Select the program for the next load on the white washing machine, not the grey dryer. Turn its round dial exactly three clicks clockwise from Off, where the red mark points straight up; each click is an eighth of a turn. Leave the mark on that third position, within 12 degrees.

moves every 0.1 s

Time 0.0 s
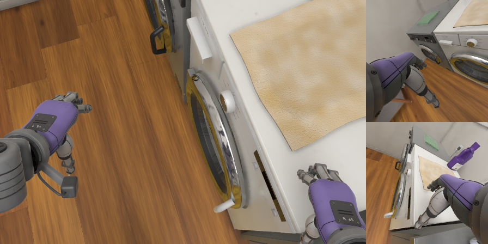C573 R553647256500600500513500599096t515488623i521606624m504606625r487607622e565644175 L451645288500600500486500401096t515512623i521394624m504394625r487393622e373610266

Lm500501500r500501500
R498499500 L504499502502503497500t500494501i500506501m500506500r500506500
R496498501 L511497506505509492500t500489501i500511501m500512500r500512500
R493496502 L517495511507514486500t500492501i500507501
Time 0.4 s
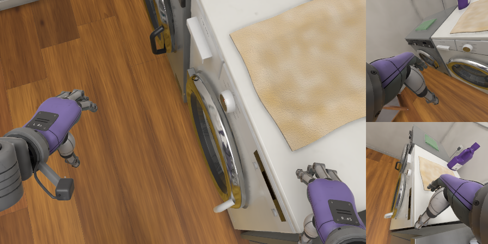C573 R552646257500600500513500599096t515488623i521606624m504606625r487607622e565644176 L455644290508600504478506403086t515504624i521403626m504402625r488402622e372612266

R491494502 L523494514509518481500t500494500i500505500m500505500r500505500
R488492503 L528494517510519478500t500496500r500502500
R486491503 L531494518510518475500t500489501i500506501m500502500
R484491504 L531494519509515474500t500498500i500501500m500501500
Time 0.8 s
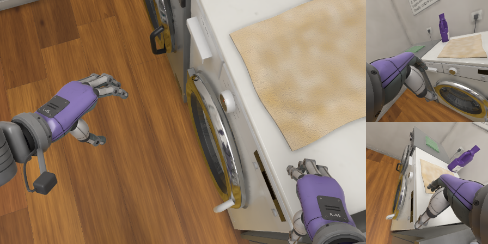C573 R547643258500600500513500599096t515488623i521606624m504606625r487607622e566638176 L467641297537592511460527412077t515498625i521406626m504405625r488405622e366624268

R483490504 L532495520509514473500t500502500e495536503
R484490504 L532495519509511473500
R484490503 L533496519508508472500
R484490503 L535497519508506472500
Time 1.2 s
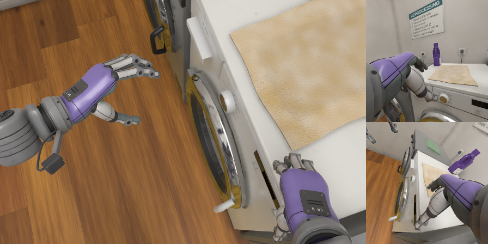C573 R539638259500600500513500599096t515488623i521606624m504606625r487607622e565630178 L484637306575565512464556425079t515500625i521407626m504406625r488406622e367640269

R484490504 L536498518508503473500
R484490504 L536498517508500473500
R484490504 L536498517509498473500
R484490504 L534499516510495475500
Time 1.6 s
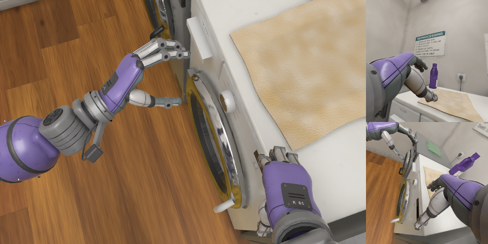C573 R532634261500600500513500599096t515488623i521606624m504606625r487607622e564621179 L500634314594530518489575435079t515500625i521406626m504406625r488406622e385667268

R485490503 L531500514510493477500
R486491503 L525501511508493482500
R488493503 L521502509506493486500
R490495502 L514501506504494491500
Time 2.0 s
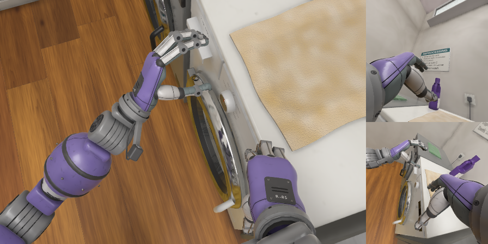C573 R526630262500600500514500599096t515488623i521606624m504606625r487607622e561613181 L510634319596504529514581444079t515500625i521406626m504406625r488406622e413686254

R493495501 L509502503502497495500
R496496501 L504500501501499497500
hold
R499500500 L500500500
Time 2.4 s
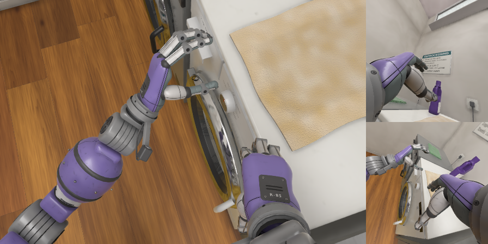C573 R525629263500600500514500599096t515488623i521606624m504606625r487607622e561611181 L512634319595500531518582445079t515500625i521406626m504406625r488406622e421688249

hold
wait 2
L500502500
Re500504501 L500504500e501505500
L500506500e501508500
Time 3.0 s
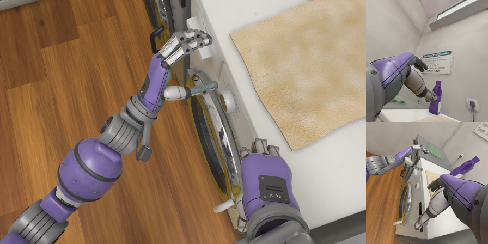C573 R525629263500600500513500599096t515488623i521606624m504606625r487607622e561611181 L512634319595500531518582445079t515500625i521406626m504406625r488406622e421689249

R500499500e499504502 L500508500e500509501
R500498500e498504501 L500508500e500509500
Re498505501 L500510500e500511500
Re498505502 L500512500e500513500
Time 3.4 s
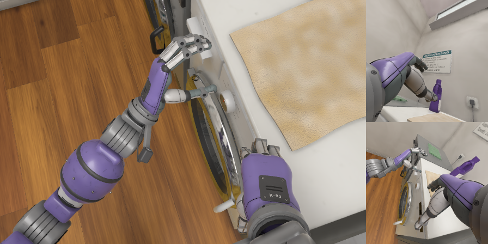C573 R525629263500600500513500599096t515488623i521606624m504606625r487607622e560613182 L512639319595500531518582445079t515500625i521406626m504406625r488406622e421693249

Re497506502 L500514500e500514501
R500499500e497507502 L500515500e500516501
Re497508503 L500517500e500518501
Re496508503 L500517500e501519501
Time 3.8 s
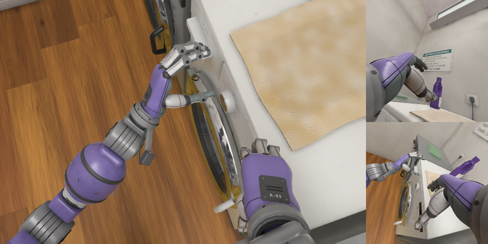C573 R525629263500600500513500599096t515488623i521606624m504606625r487607622e559616183 L512646319595500531518582445079t515500625i521406626m504406625r488406622e421700249

Re496508503 L500518501e501520501
Re496509504 L500519500e500521501
Re495509504 L500521500e500522501
Re495509504 L500521501e500522501
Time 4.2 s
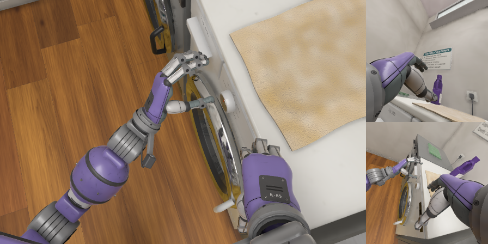C573 R525629263500600500513500599096t515488623i521606624m504606625r487607622e557620185 L512654319595500531518582445079t515500625i521406626m504406625r488406622e421709249

Re495509504 L500522500e500523501
Re495510505 L500522500e500524501
Re494510505 L500524500e500525501
Re494510505 L500523500e501525501
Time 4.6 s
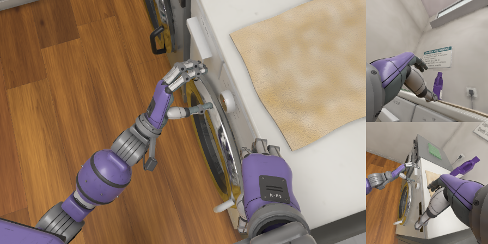C573 R525629263500600500513500599096t515488623i521606624m504606625r487607622e554624187 L512663320595500531518582445079t515500625i521406626m504406625r488406622e421720250

Re493510506 L500522500e501525501
Re493510506 L500520500e501524502
Re493511507 L500521500e500524503
Re492510507 L500520500e501524503
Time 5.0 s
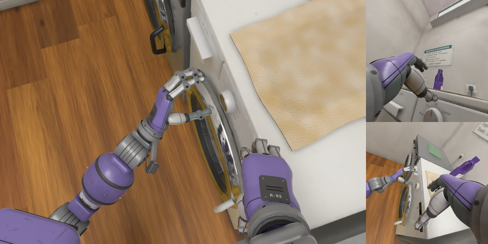C573 R525629263500600500513500599096t515488623i521606624m504606625r487607622e552629190 L512674320595500531518582445079t515500625i521406626m504406625r488406622e421731250

Re492511507 L500521500e501525503
Re491510507 L501520500e501525503
Re491511508 L500519500e502525503
Re490511508 L500518500e502525503
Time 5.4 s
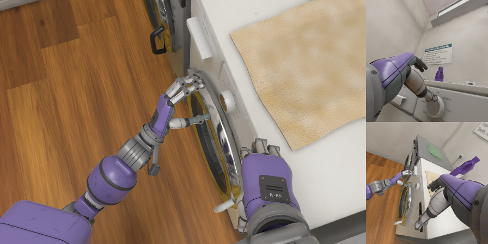C573 R525629263500600500513500599096t515488623i521606624m504606625r487607622e548634193 L512683320595500531518582445079t515500625i521406626m504406625r488406622e422742252

Re489511509 L500518500e502525504
Re489511509 L500516500e502524505
Re489510509 L500514500e503522504
R500501500e490508508 L500513499e503520502
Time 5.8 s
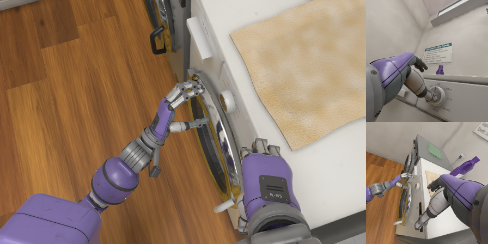C573 R525629263500600500513500599096t515488623i521606624m504606625r487607622e543638197 L512690320595500531518582445079t515500625i521406626m504406625r488406622e423752253

Re492507506 L500512499e502516501
Re493505505 L500510500e501513501
Re494505505 L500509500e501511501
R500501501 L500508500e501510500
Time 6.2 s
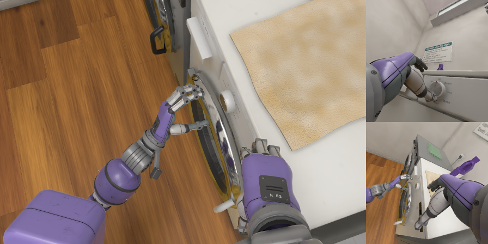C573 R525629262500600500513500599096t515488623i521606624m504606625r487607622e540641200 L512694319595500531518582445079t515500625i521406626m504406625r488406622e424759254

R500501501 L500506500e502507499
L500504500e501505499
Le501503499
hold
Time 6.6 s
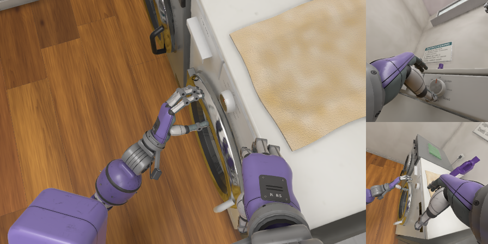C573 R525629263500600500513500599096t515488623i521606624m504606625r487607622e538642201 L512696319595500531518582445079t515500625i521406626m504406625r488406622e425761254

hold
L511502504500499500500t500498500i500502500m500503500r500503500
L522503508t500496500i500504500m500505500r500505500e515490502
L526502508i500504500m500505500r500505500e516487504
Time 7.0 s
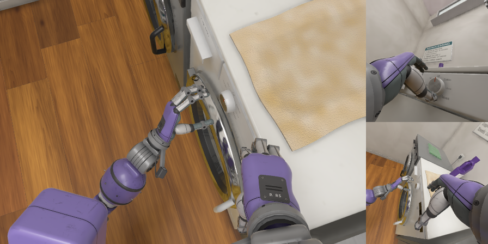C573 R525629263500600500513500599096t515488623i521606624m504606625r487607622e538642201 L515696320595500531518582445077t515499625i521407626m504408625r488407622e428759254

L522501507t500496500i500504500m500505500r500505500
L517500506t500496500i500504500
L514501504t500494500r500505500
L510501503t500499500i500501500m500502500r500502500
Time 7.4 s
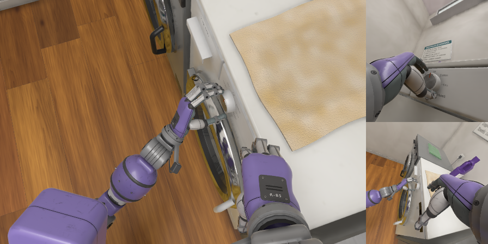C573 R525629263500600500513500599096t515488623i521606624m504606625r487607622e538642201 L525697324595500531518582445065t515493625i521413626m504413625r488413622e434754255

L506500502t500496500i500504500m500505500r500505500
Lt500496500i500504500m500505500r500505500
Li500504500m500505500r500505500
Lt500496500i500504500m500505500r500505500
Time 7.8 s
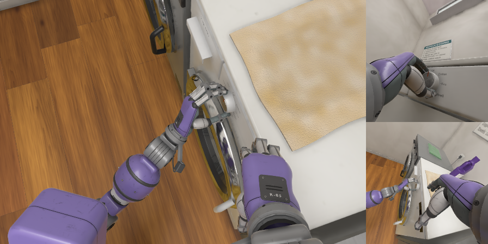C573 R525629263500600500513500599096t515488623i521606624m504606625r487607622e538642201 L526696324595500532518582445056t515489625i521417626m504418625r488419622e436753255

Lt500496500i500505500m500505500r500505500
Lt500496500i500505500m500505500r500505500
Lt500501500i500505500m500500499r500505500
Lt500489499i500506499m500503499r500502500
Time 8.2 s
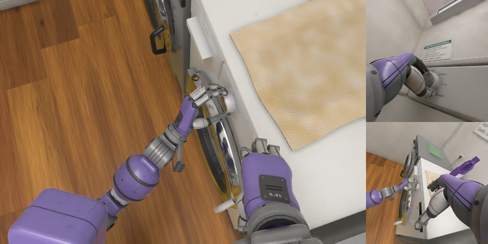C573 R525629263500600500513500599096t515488623i521606624m504606625r487607622e538642201 L526696324595500532518582445052t515487625i521420626m504421626r488424622e436753255

Lt501476496i500512498m500507498
L500501500502500501500t502466492i499518497m500511498
L500501500508500503500i499518497
L500500501515500505500t502467491i499520496m501513497r500502500
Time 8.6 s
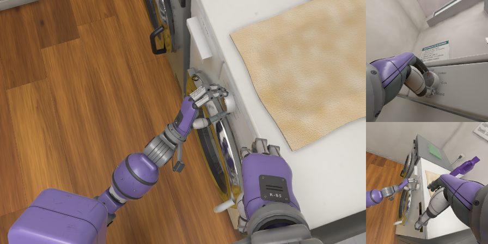C573 R525629263500600500513500599096t515488623i521606624m504606625r487607622e538642201 L526697324595500532516586452048t517484624i521421625m503421625r488426622e434753256

L500500500524500508500i500521496
L501500500531500510500r500502500
L501499500534501511500t499468491
L501499500535501512500e478471533
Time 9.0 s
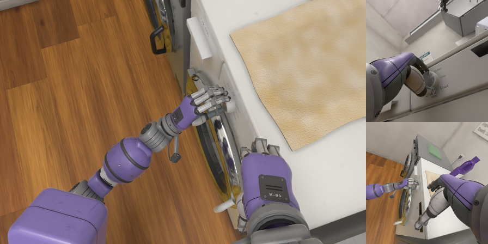C573 R525629263500600500513500599096t515488623i521606624m504606625r487607622e538642201 L526697324595500532502600496048t517485624i522422625m504422625r488428622e426746268

L501499500535500512500e480466532
L501499500535500511500e484461528
L501499500534500511500e488458524
L501499500535500512500e492456520
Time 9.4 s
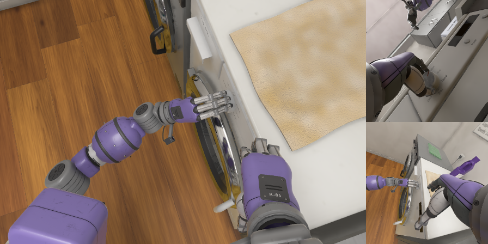C573 R525629263500600500513500599096t515488623i521606624m504606625r487607622e538642201 L526697324595499532485587546048t516485624i522422625m504422625r488428622e419731280

L501499500535500512500e496455515
L501499500534501512500e500455510
L501499500535500512500e502456507
L501499500535500512500e503459503
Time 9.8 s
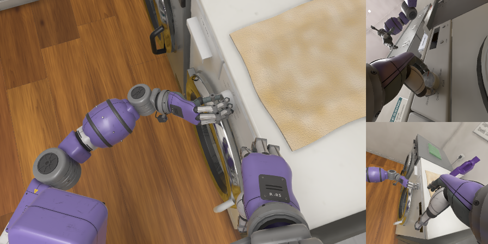C573 R525629263500600500513500599096t515488623i521606624m504606625r487607622e538642201 L526697324595499531473549583048t517485624i522422625m504422625r488428622e418713285

L500498500535500512500
L501499499534500512500t498467491
L501499499530500510500
L501499499525500509500
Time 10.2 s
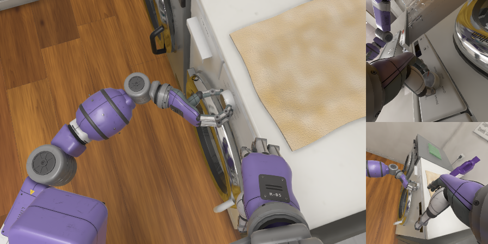C573 R525629263500600500513500599096t515488623i521606624m504606625r487607622e538642201 L526697324595499531469500595048t517485624i522422626m504422625r488428622e419700285

L501499499519500507500
L501498499513500504500
L501498499507500502500
hold
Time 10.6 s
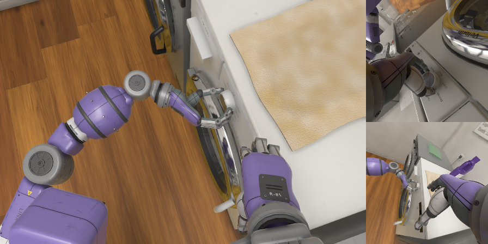C573 R525629263500600500513500599096t515488623i521606624m504606625r487607622e538642201 L526697325595499531470482594048t516485624i522422626m505422625r488428622e419696285

hold
L500498499t500483497i499510498m500506499
L500498498t499500500i500501500m500501500
Lt500501500i500499500m500499500r500499500
L499499499t499501500i500498500m500498500r500498500
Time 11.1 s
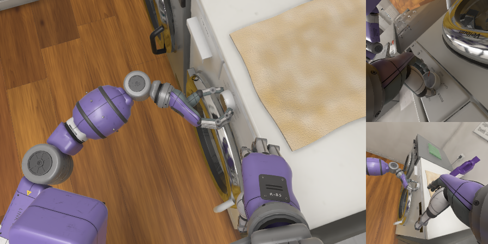C573 R525629263500600500513500599096t515488623i521606624m504606625r487607622e538642201 L526697324595499531470483594052t517488625i523421626m505422625r488428622e419695285

Lt499500500i500498500m500497500r500497500
L497501499t499501500i500497500m500497500r500496500
L490501497t499508499i499493500m500492500r500487500
L482501494t499505500i499496500m500495500r500491500
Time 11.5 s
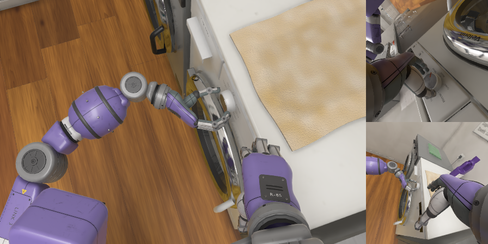C573 R525629263500600500513500599096t515488623i521606624m504606625r487607622e538642201 L523697323595499531469483594062t516492624i522415626m504415625r488419622e415695286

L470500491t499507500i499493500m500492500r500489500e456495508
L462500488t500508500i499489500m500489500r500488500
L458500487t500512500i499485500m500485500r500484500
L463500487t500515499i500485499m500484500r500484500
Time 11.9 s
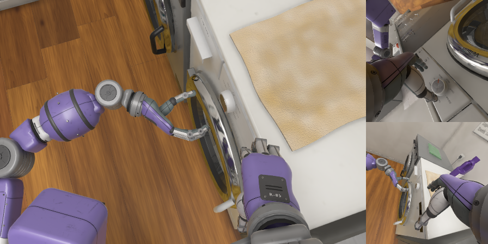C573 R525629263500600500513500599096t515488623i521606624m504606625r487607622e538642201 L509697319595499531469483594082t515501624i521404626m504404626r488405622e394694288

L472500490t500511499r500491500
L482500493t500506499i500496499r500493500
L491500497
hold
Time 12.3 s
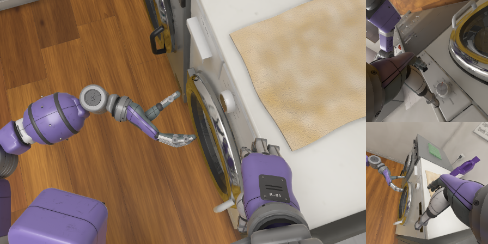C573 R525629263500600500513500599096t515488623i521606624m504606625r487607622e538642201 L500697315595499531469483594096t515512623i521395624m504394625r488393622e384694288

L500500500
hold
hold
hold
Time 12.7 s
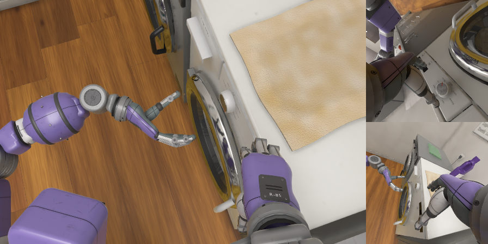C573 R525629263500600500513500599096t515488623i521606624m504606625r487607622e538642201 L500697315595499531469483594096t515512623i521394624m504394625r488393622e384694288

hold
hold
hold
hold
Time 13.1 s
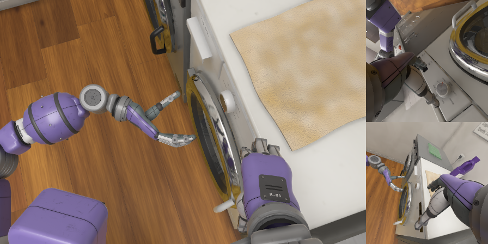C573 R525629263500600500513500599096t515488623i521606624m504606625r487607622e538642201 L500697316595499531470483594096t515512623i521394624m504394625r488393622e384694288

done
